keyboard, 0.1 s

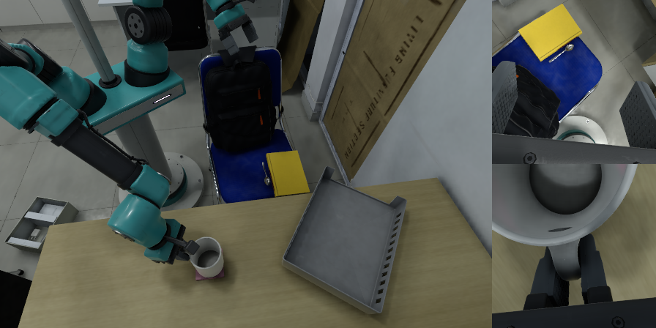R -160 699 214, 39 92 -9, -21 -1 -98, 14. L -4 460 813, 50 76 -42, -59 -6 -80, 94. Camera 1509, 1 81 58, 100 -1 0

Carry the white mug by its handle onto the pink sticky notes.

R> z25
